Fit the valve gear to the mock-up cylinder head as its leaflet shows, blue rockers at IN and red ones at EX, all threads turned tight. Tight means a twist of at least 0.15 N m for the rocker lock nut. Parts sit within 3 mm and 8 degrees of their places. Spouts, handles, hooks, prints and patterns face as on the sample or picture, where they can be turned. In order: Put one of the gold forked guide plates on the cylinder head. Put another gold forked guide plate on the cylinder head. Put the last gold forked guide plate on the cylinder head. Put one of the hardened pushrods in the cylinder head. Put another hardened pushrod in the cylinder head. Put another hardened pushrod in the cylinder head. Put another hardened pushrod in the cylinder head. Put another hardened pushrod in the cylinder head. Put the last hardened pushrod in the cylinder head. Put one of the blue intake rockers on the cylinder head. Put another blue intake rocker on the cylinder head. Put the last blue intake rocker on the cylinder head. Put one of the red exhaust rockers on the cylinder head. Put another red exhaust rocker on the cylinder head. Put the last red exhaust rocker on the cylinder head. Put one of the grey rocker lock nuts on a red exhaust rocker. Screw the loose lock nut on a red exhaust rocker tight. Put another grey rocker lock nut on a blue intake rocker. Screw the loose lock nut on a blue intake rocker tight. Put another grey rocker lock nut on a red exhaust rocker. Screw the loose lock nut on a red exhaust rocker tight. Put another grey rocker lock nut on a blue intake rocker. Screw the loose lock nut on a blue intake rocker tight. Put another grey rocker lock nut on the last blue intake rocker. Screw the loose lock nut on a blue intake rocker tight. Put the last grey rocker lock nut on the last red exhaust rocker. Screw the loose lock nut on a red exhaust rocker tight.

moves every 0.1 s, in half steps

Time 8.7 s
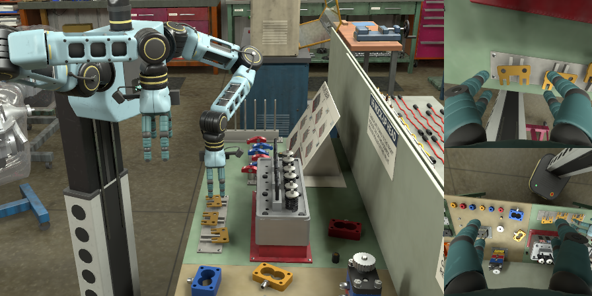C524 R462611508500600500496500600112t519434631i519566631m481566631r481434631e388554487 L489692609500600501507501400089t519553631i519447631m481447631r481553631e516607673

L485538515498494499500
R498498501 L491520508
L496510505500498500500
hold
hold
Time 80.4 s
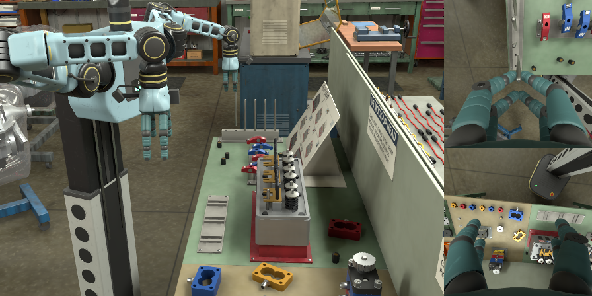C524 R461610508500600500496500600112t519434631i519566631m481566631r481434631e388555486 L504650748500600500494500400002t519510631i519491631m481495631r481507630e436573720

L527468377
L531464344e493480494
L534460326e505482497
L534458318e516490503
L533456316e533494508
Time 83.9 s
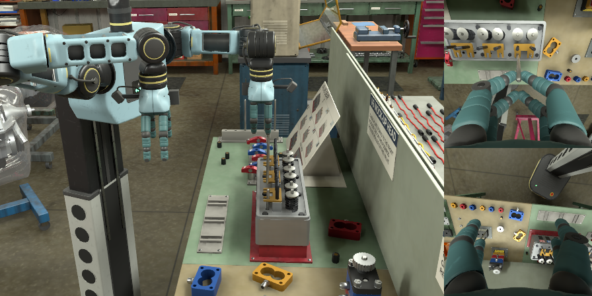C524 R461610508500600500496500600112t519434631i519566631m481566631r481434631e388556487 L522622559500600500494500400002t519510631i519491631m481495631r481507630e521581635

L500498508
hold
hold
hold
hold
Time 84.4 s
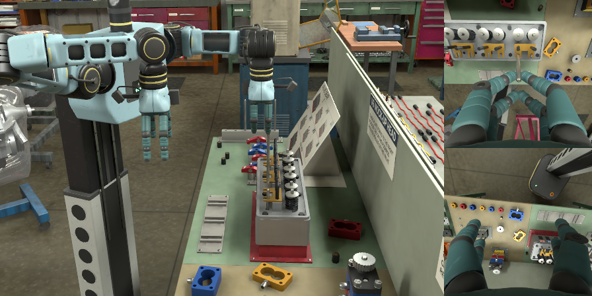C524 R461610508500600500496500600112t519434631i519566631m481566631r481434631e388556487 L522622560500600500493500400002t519510631i519491631m481495631r481507630e521581635

L499504504
L499510504
L499522504
L499534504
L497548503
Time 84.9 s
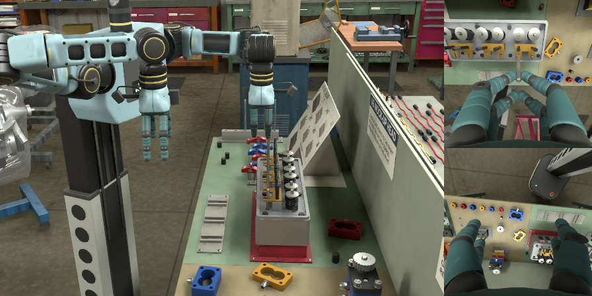C524 R461610508500600500496500600112t519434631i519566631m481566631r481434631e388556487 L522626560500600500494500400002t519510631i519491631m481495631r481507630e521582635

L497558503
L499568504
L499574504
L498588506
L499602504
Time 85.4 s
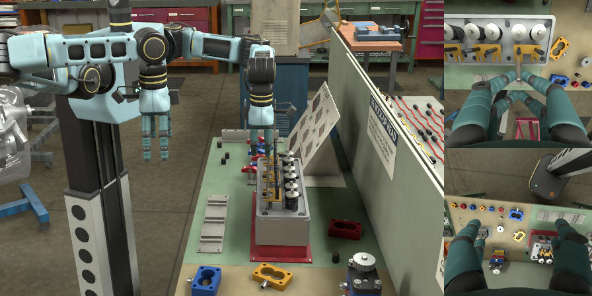C524 R461610508500600500496500600112t519434631i519566631m481566631r481434631e388556487 L522641560500600500494500400002t519510631i519491631m481496631r481507630e521589636

L499612504
L499614504
L497604503
L499588504
L499562504
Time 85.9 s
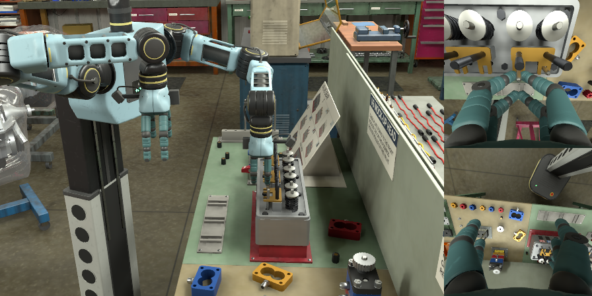C524 R461610508500600500496500600112t519434631i519566631m481566631r481434631e388556487 L522662560500600500493500400002t519510631i519491631m481495631r481507630e519598636

L499538504
hold
hold
hold
hold
Lt500494497i500510495m500509495r500491496
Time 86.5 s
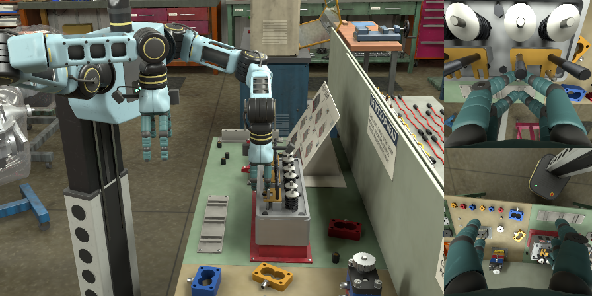C524 R461610508500600500496500600112t519434631i519566631m481566631r481434631e388556487 L522665560500600500493500400002t519510631i519491631m481495631r481507630e519600636

Lt500498499i500503499m500503499r500497499
Lt500501500i500499500m500499500r500501500
Lt500503500i500497500m500497500r500503500
Lt500505500i500495500m500495500r500505500
Lt500509500i500491499m500489500r500508500
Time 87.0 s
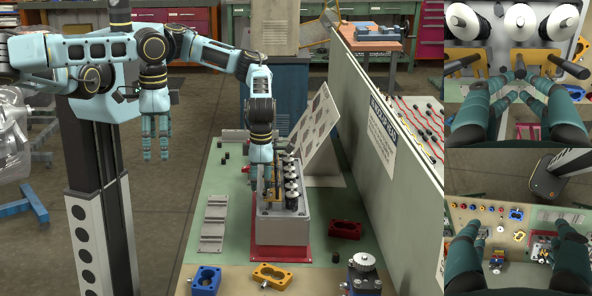C524 R461610508500600500496500600112t519434631i519566631m481566631r481434631e388556487 L522665560500600500493500400011t519515631i519487631m481491631r481511631e519600636

Lt500505500i500493500r500508500
Lt500502500i500496500
Lm500496500
hold
hold
